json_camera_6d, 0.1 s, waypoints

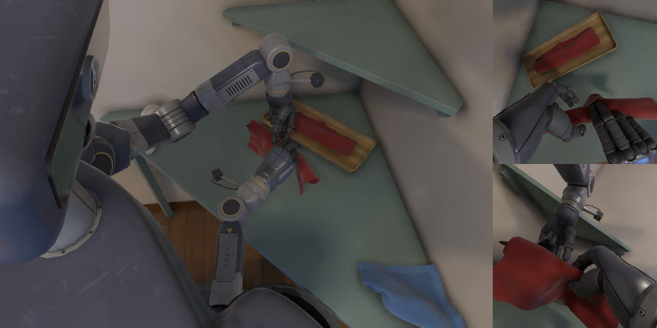R 115 -33 823, 54 -26 80, 39 -77 -51, 5, tips 15 36 124, 23 56 125, 6 55 124, -10 43 56, -22 41 51. L 90 -73 834, -21 93 30, -47 17 -87, 45, tips 15 -17 124, 24 -77 125, 6 -77 125, -10 -40 66, -21 -39 59. Base. Camera 776, -5 -59 -81
{"right": {"position": [0.115, -0.033, 0.823], "rotation": [-0.749, -0.583, 0.316, 0.387, -0.771, -0.506], "gripper": 0.005, "thumb": [0.015, 0.036, 0.124], "index": [0.023, 0.056, 0.125], "middle": [0.006, 0.055, 0.124], "ring": [-0.010, 0.043, 0.056], "little": [-0.022, 0.041, 0.051]}, "left": {"position": [0.090, -0.073, 0.834], "rotation": [0.860, 0.317, -0.398, -0.466, 0.175, -0.867], "gripper": 0.045, "thumb": [0.015, -0.017, 0.124], "index": [0.024, -0.077, 0.125], "middle": [0.006, -0.077, 0.125], "ring": [-0.010, -0.040, 0.066], "little": [-0.021, -0.039, 0.059]}, "base": [0.000, 0.000, 0.000]}

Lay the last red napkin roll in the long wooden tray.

{"right": {"position": [0.115, -0.033, 0.824], "rotation": [-0.749, -0.583, 0.316, 0.387, -0.771, -0.506], "gripper": 0.000, "thumb": [0.016, 0.042, 0.122], "index": [0.023, 0.054, 0.124], "middle": [0.006, 0.053, 0.124], "ring": [-0.010, 0.042, 0.056], "little": [-0.022, 0.041, 0.051]}, "left": {"position": [0.092, -0.080, 0.832], "rotation": [0.862, 0.319, -0.394, -0.460, 0.166, -0.872], "gripper": 0.046, "thumb": [0.015, -0.016, 0.124], "index": [0.024, -0.077, 0.125], "middle": [0.006, -0.077, 0.125], "ring": [-0.010, -0.040, 0.066], "little": [-0.021, -0.039, 0.059]}, "base": [0.000, 0.000, 0.000]}
